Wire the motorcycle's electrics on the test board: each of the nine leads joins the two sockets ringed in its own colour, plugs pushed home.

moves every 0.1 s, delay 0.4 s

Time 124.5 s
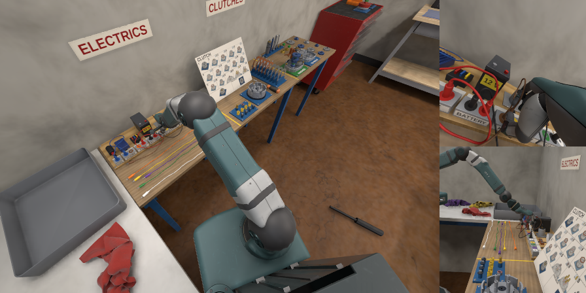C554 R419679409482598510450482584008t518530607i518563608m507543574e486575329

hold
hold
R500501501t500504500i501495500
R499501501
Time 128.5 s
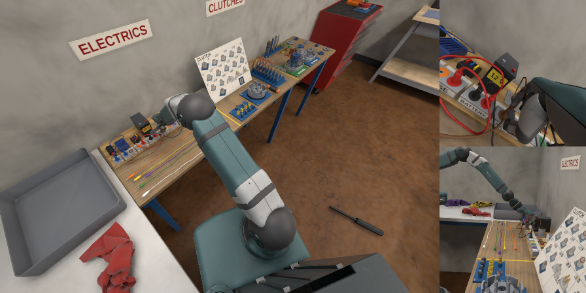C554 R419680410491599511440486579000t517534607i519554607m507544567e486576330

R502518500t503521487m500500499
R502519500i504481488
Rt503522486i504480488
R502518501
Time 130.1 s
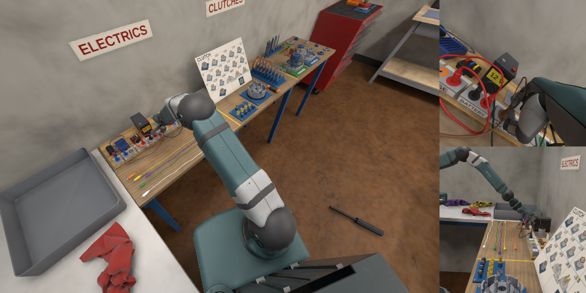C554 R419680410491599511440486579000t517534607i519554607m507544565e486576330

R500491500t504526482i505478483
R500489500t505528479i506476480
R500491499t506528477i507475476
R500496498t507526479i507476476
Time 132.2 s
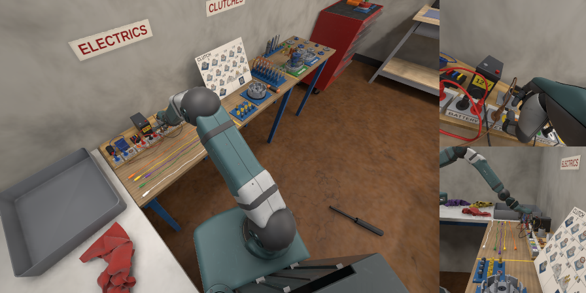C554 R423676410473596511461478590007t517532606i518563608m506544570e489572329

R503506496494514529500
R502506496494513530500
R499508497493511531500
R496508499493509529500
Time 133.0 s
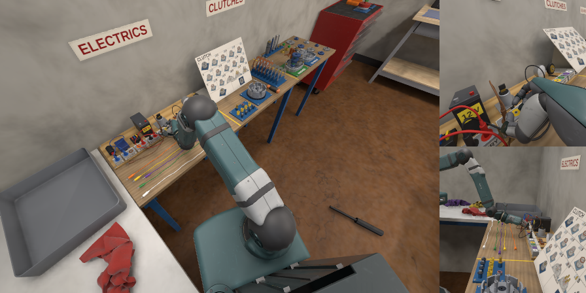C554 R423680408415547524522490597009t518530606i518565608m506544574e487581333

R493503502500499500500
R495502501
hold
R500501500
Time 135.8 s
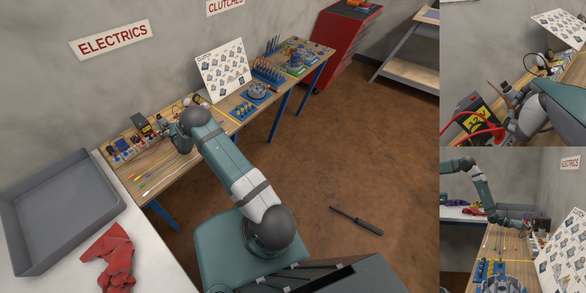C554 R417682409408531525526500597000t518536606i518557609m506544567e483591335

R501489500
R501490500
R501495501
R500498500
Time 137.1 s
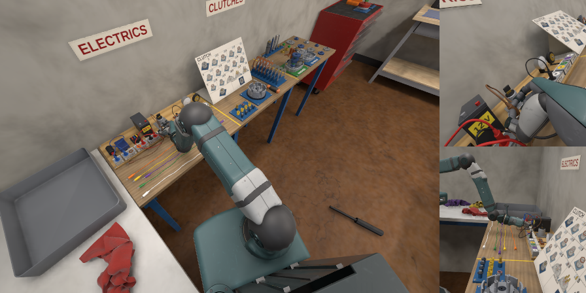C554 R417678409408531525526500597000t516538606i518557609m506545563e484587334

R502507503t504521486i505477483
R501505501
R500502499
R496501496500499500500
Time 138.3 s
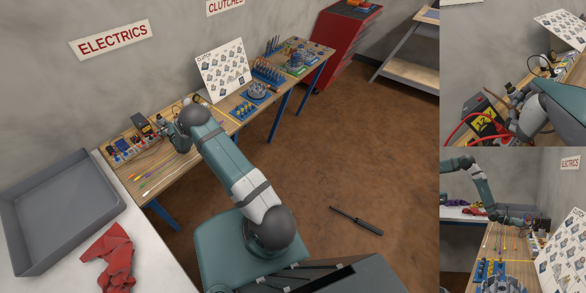C554 R415679408408531523525500597000t516537606i518556609m506545563e483589334

hold
hold
hold
hold
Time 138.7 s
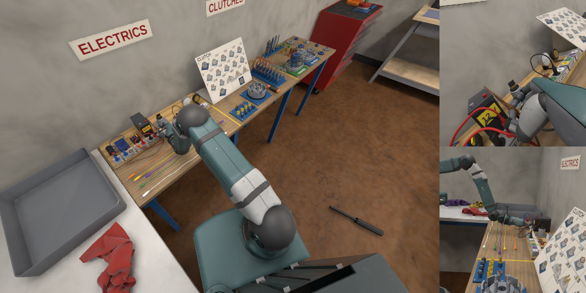C554 R413679406408531522523500597000t516537606i518556609m506545563e482588333

hold
hold
R500497500
R501495501500500501500
R504496503498502504500
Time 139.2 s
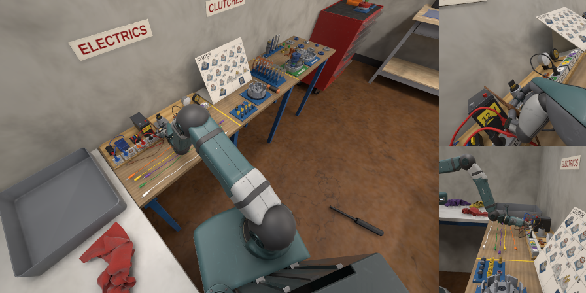C554 R413679406408531522523500597000t516537606i518556609m506545563e482588333

R506497505496503507500
R506500506496503508500
R506502506497503507500
R505503505498502505500
R504502503499502504500
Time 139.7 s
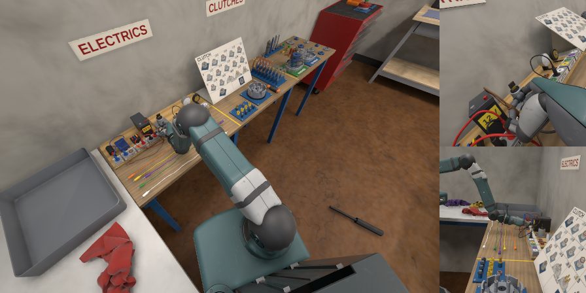C554 R414678407407529523524502597000t516537606i518556609m506545563e483588333

R503500502
hold
hold
hold
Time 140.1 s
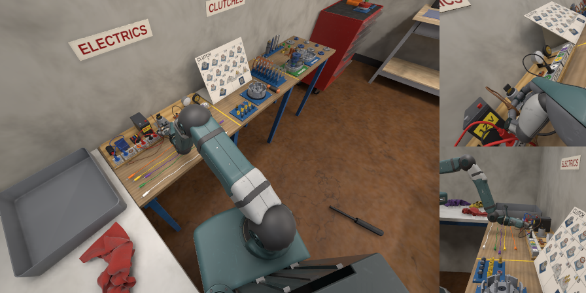C554 R416678409406521526528509596000t516537606i518556609m506545563e483590334

hold
hold
hold
hold
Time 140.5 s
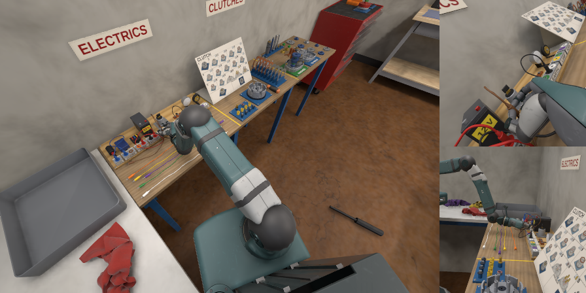C554 R417678409405519526528510595000t516537606i518556609m506545563e483590335

hold
hold
R500500500498500500500
R500501499496501500500
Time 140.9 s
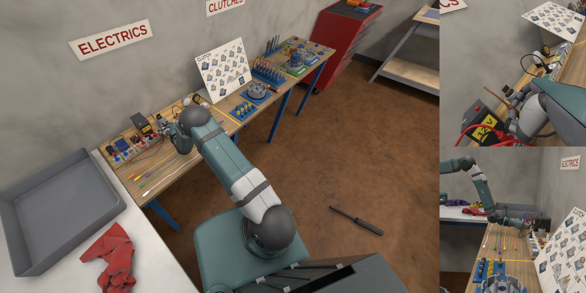C554 R417678409405519526528510595000t516537606i518556609m506545563e483590335

R500503499497500500500
R501506500
R501505500
R502503500
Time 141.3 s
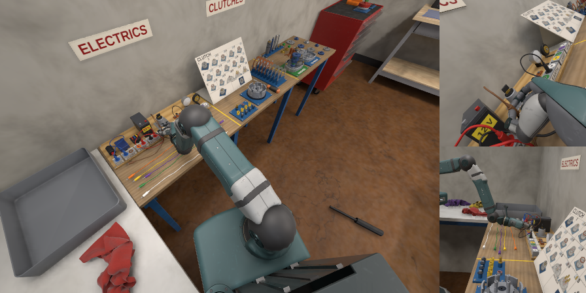C554 R417678409405519526529512595000t516537606i518556609m506545563e483590335

R502503499
R501505499
R501505500
R501504500
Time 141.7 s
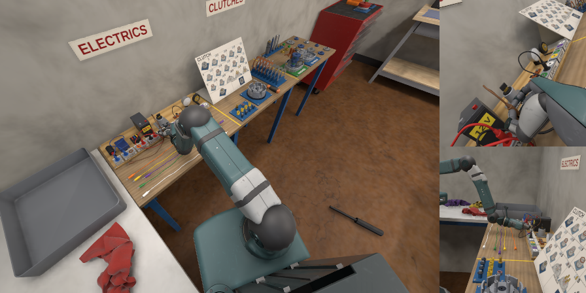C554 R417680409405520526529513595000t516537606i518556609m506545563e483591335

hold
R501502499
hold
hold
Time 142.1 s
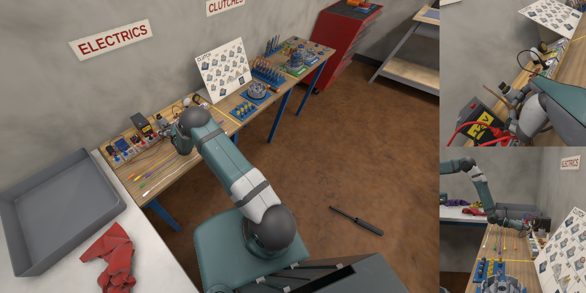C554 R417681409406520526529513595000t516537606i518556609m506545563e483592335

hold
hold
hold
Rt504520487
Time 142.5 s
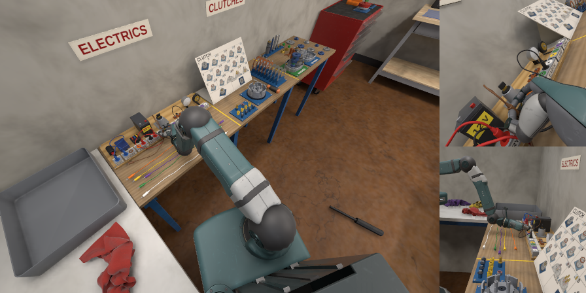C554 R417681409405520526529513595000t516537606i518556609m506545563e483592335

hold
R500500500500500500500
hold
hold
hold
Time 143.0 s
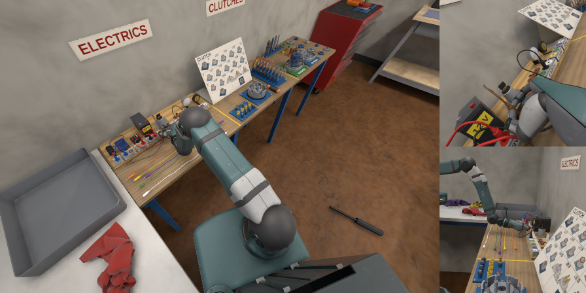C554 R417681409405520526529513595000t516537606i518556609m506545563e483592335

Rt504516491i504482488
Rt501506498i501493497
Rt500499500i500501500
Rt500497500i500503500
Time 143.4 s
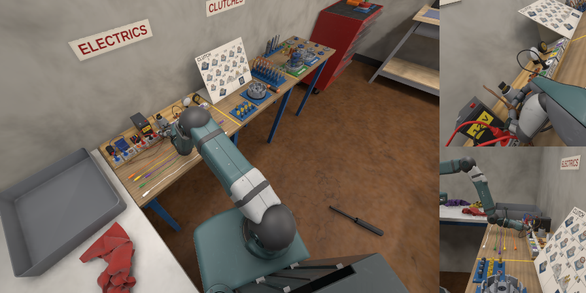C554 R417681409405520526529513595000t516537606i518556609m506545563e483592335

Rt500495499i499505499
Rt501493501i499507498m500499505
Rt501495500m500498507
Rt502499500i500502499m500499508
Rm500500506
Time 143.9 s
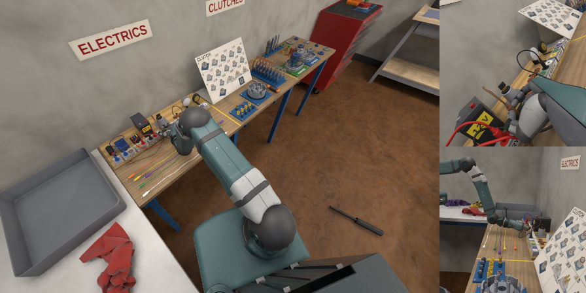C554 R417681409406520526529513595002t515535606i518558610m506545563e483592335

Rm500502506
R502500500i500499500m500501505
R509500498500501500500m499501505
R516498494499502500500
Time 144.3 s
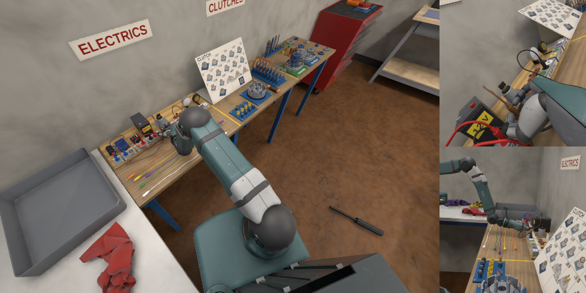C554 R417681409405520526529513595009t516529606i517565608m506543569e483592335

R521491489
R522482484500501500500m500500499
R518475481m500500498
R513472480
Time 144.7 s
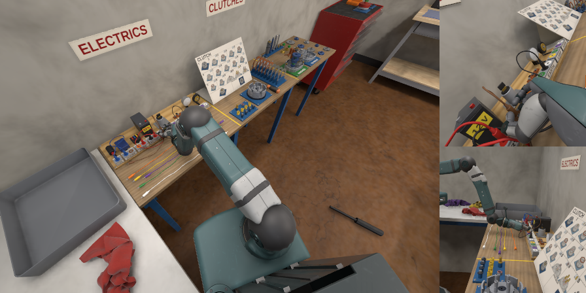C554 R419681409406520527529513595008t517531606i518564608m506544576e484591335

R510474481m500500498
R508478484
R505483488
R503488491
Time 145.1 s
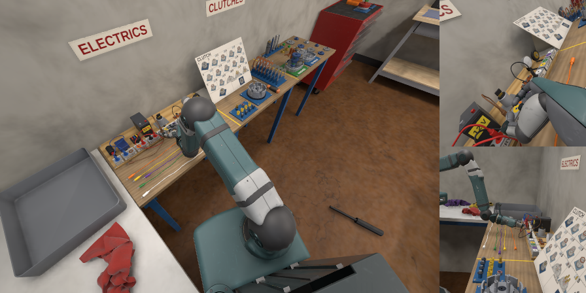C554 R428674402406520528531513594008t518531606i518563608m506544576e487581333

R501494495
hold
hold
hold
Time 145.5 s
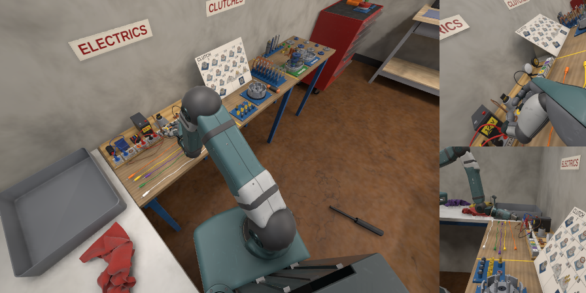C554 R431665396406520528531513594008t518531606i518563608m506544574e490570328

hold
R491500492500497498500t499489501i499512500
R482500483500494494500t497482508i497522510
R475500477501491485500t498478515i497526517
R473499476502487477500t500482516i499518515
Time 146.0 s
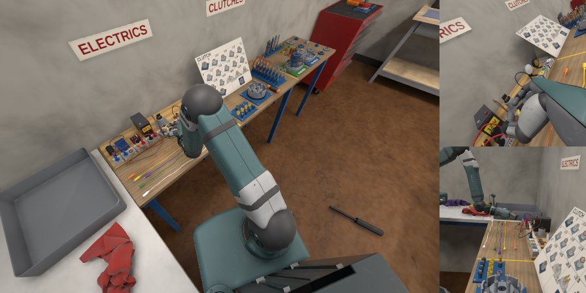C554 R432663394406520528531513594008t518531606i518563608m506544574e490569327

R472499475503484471500t500487511
R473499475503482469500t501494504
R474500476503480468500t499498501
R475500478503478469500
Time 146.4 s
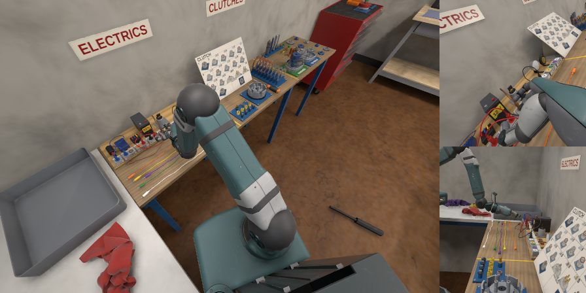C554 R424664387408535518522509597039t516512617i514588622m506544574e489566324

R474501478502476470500t499499500
R475503478502476472500
R476505478502476475500
R476507479501476478500
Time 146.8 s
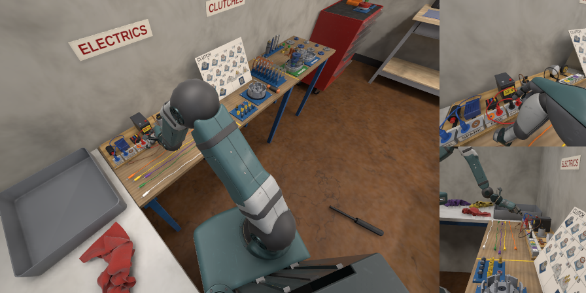C554 R413665376431572497496500600050t516503624i515591626m506544574e488558315

R478511481501479482500
R481515483500483486500
R486516487500489492500
R490516491500494497500
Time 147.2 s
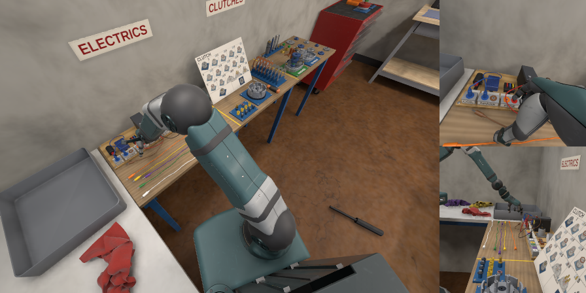C554 R404668367469593481461505592050t515502624i515591626m506544574e484557310

R495510495
hold
hold
hold
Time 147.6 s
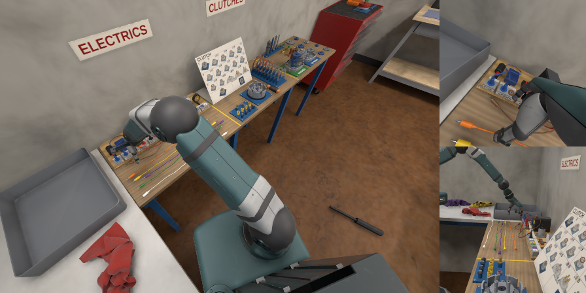C554 R397674360491597477444514581050t515502624i515591626m506544574e478564310

hold
R497509499
R494517498500499500500
R493522497
R495522498500499500500
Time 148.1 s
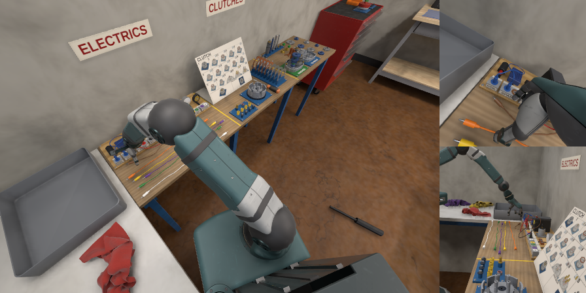C554 R396676359491597477443514581050t515502624i515591626m506544574e476566310

R498519499
R500514499
R503508495
R505503491500499500500
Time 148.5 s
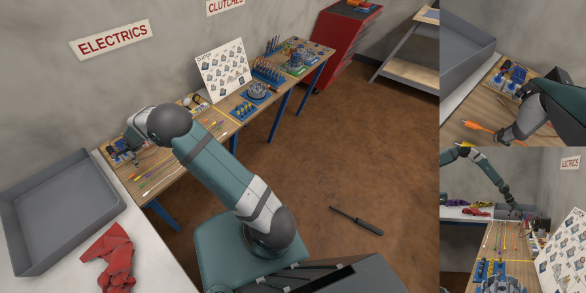C554 R394682359491597477442514580050t515502624i515591626m506544574e473570311

R506500489
R507499489500499500500
R507499489
R506500490500499500500
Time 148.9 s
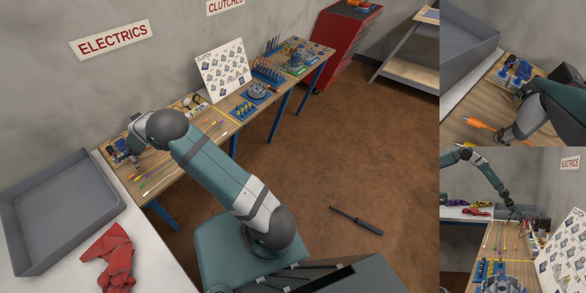C554 R394689357491597477442514580050t515502624i515591626m506544574e471573312

R502498495
R499495500
R499487502
R499481502
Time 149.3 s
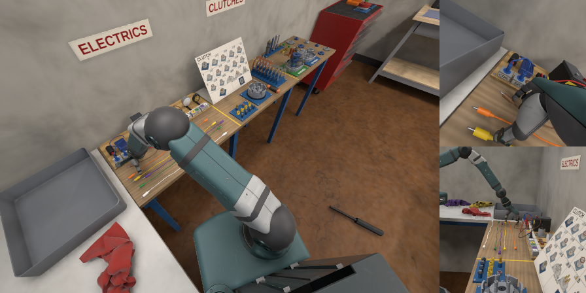C554 R397688353491597477440514579050t515502624i515591626m506544574e472570310

R500486501
hold
hold
hold
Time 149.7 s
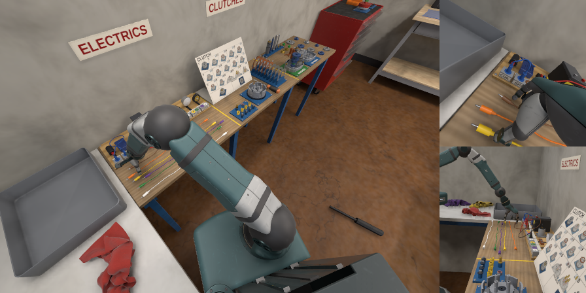C554 R397686352492597477440514579050t515502624i515591626m506544574e473568309

R501500505500504504500t500502499i499497497
R502501511501509509500t501507494i500489485
R503502511502512515500t501512485i501488482
R503502508502513518500t500511484i501490486
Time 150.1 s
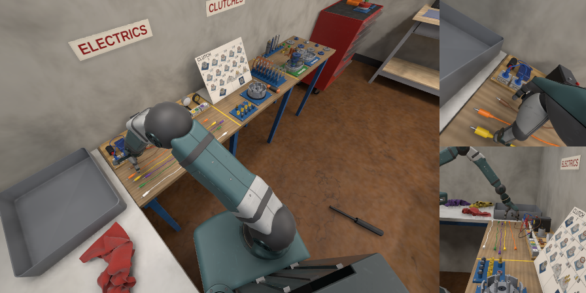C554 R397682352492597477440514579050t515502624i515591626m506544574e474566308

R503501508501510515500t500509487i501491494
R503501510501507509500t501511494i501490499
R502501508501503504500i501488500
Rt502511499i501495500
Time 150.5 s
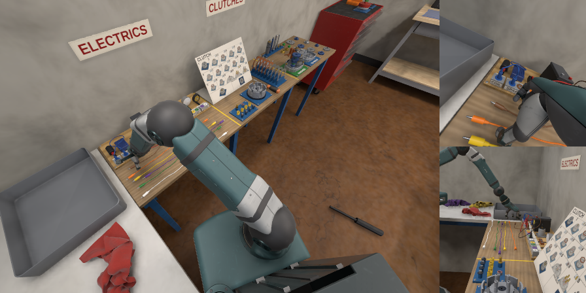C554 R397683356477595480448505585037t516510619i516580613m506544574e475566310

R500500500500500500500t501507500i501495500
Rt500505500
Rt499498500i500499499
Rt500500498i501493497m500500499
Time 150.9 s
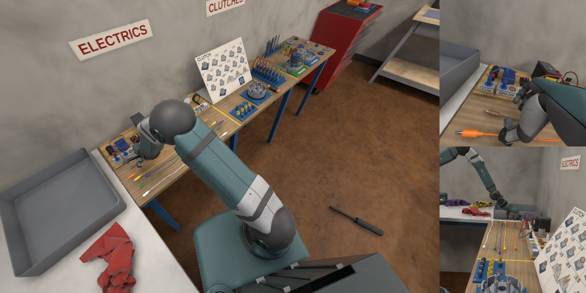C554 R397683359461591485457496590019t517522607i517569608m506544574e476567311

Rt501500500i500499500m500500501
Rt501504498i501495498m500500499
R499501500t500502501i499502502m500500501
R492509497500499500500t500504499i500496499m500500499
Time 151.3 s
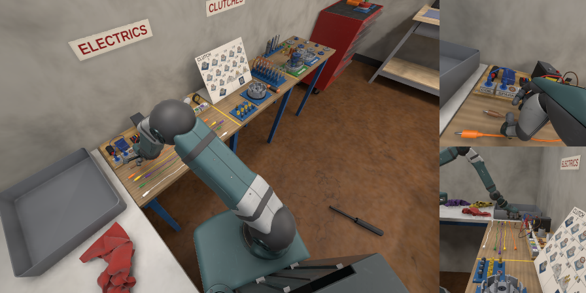C554 R397683359461591485457496590010t517529607i518564608m506544574e476567311

R485517494500498500500t499500501i499502501m500500501
R483522493500497500500
R486522494t500499501
R492519496
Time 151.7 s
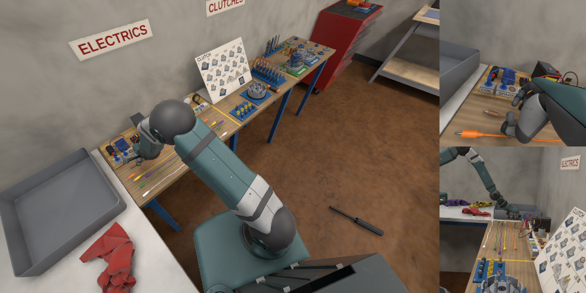C554 R397683359461591485457496590007t518531605i518561606m506544573e475567311

R497515498
R499509499
hold
R500502500500500500500
